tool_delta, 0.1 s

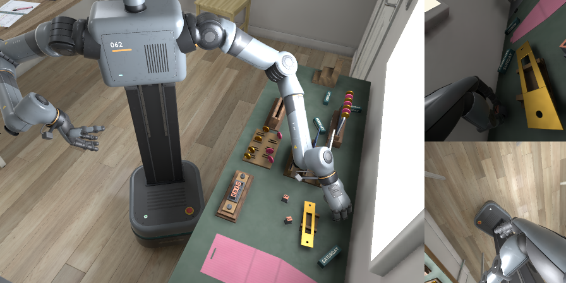R -375 794 731, 89 39 25, -43 89 13, 96, tips 17 -13 122, 29 106 123, 6 107 125, -18 107 121. L 453 981 553, 37 93 -3, -25 13 96, 6, tips 16 -30 124, 25 -60 126, 6 -44 75, -13 -40 67. Base. Camera 1009, 1 74 67, 100 -2 0

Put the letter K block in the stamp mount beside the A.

Rt500500500 L500500499500500500494t501489496i499511495m500500497r500500497 B500500500
